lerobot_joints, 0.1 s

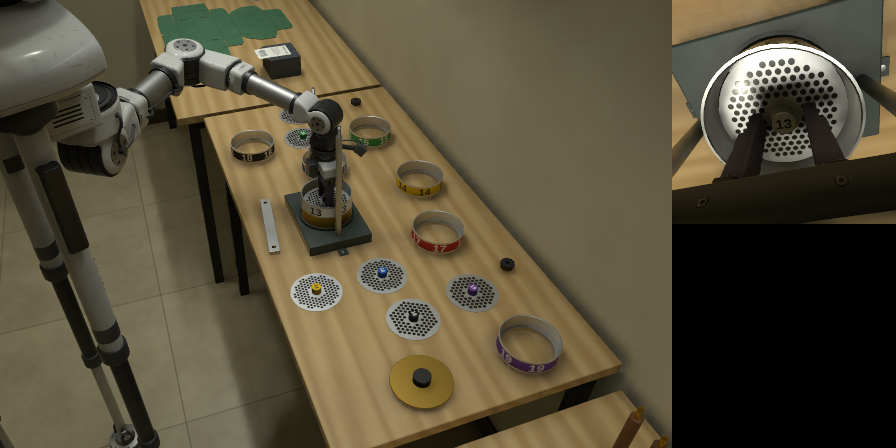R joints -37 92 100 106 90 80 -48, 710 -129 85, 0 0 -100, -36 -93 0, 36. Torso joints 664. Base. Camera -66 -1079 1034, 49 58 -65, 76 -65 0
{"j1.pos": -36.8, "j2.pos": 92.4, "j3.pos": 100.0, "j4.pos": 105.6, "j5.pos": 90.2, "j6.pos": 79.7, "j7.pos": -47.8, "grip.pos": 33, "t1.pos": 664.1, "forward.pos": 0.0, "left.pos": 0.0, "turn_left.pos": 0.0}

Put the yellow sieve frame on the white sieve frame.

{"j1.pos": -37.1, "j2.pos": 93.4, "j3.pos": 98.8, "j4.pos": 105.9, "j5.pos": 88.9, "j6.pos": 80.5, "j7.pos": -47.4, "grip.pos": 33, "t1.pos": 664.2, "forward.pos": 0.0, "left.pos": 0.0, "turn_left.pos": 0.0}
